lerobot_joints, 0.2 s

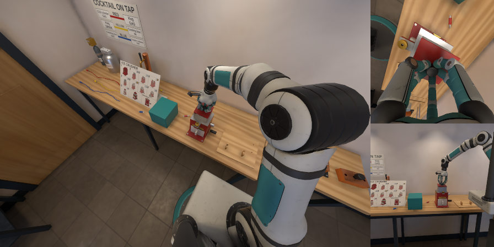R joints -40 24 96 1 53 64, 505 373 256, 8 8 -99, 91 -42 4, 21, tips 0 -19 147, 17 -6 147, 11 15 147, -11 15 147, -18 -6 146. Torso joints 706. Base. Camera 3 224 839, 48 27 -83, 50 -87 0
{"j1.pos": -39.7, "j2.pos": 24.3, "j3.pos": 96.1, "j4.pos": 0.6, "j5.pos": 52.8, "j6.pos": 64.2, "grip.pos": 13, "thumb_x.pos": 0.0, "thumb_y.pos": -18.5, "thumb_z.pos": 146.5, "index_x.pos": 17.1, "index_y.pos": -5.9, "index_z.pos": 147.2, "middle_x.pos": 10.7, "middle_y.pos": 14.8, "middle_z.pos": 146.6, "ring_x.pos": -11.1, "ring_y.pos": 15.2, "ring_z.pos": 147.0, "little_x.pos": -18.1, "little_y.pos": -6.1, "little_z.pos": 146.1, "t1.pos": 705.9, "forward.pos": 0.0, "left.pos": 0.0, "turn_left.pos": 0.0}

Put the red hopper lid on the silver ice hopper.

{"j1.pos": -39.7, "j2.pos": 23.9, "j3.pos": 97.0, "j4.pos": 0.6, "j5.pos": 52.3, "j6.pos": 64.2, "grip.pos": 4, "thumb_x.pos": 0.0, "thumb_y.pos": -5.1, "thumb_z.pos": 139.6, "index_x.pos": -1.0, "index_y.pos": 0.1, "index_z.pos": 136.2, "middle_x.pos": -0.4, "middle_y.pos": -0.3, "middle_z.pos": 136.3, "ring_x.pos": 0.6, "ring_y.pos": -1.2, "ring_z.pos": 135.5, "little_x.pos": -1.4, "little_y.pos": -0.3, "little_z.pos": 136.3, "t1.pos": 705.9, "forward.pos": 0.0, "left.pos": 0.0, "turn_left.pos": 0.0}
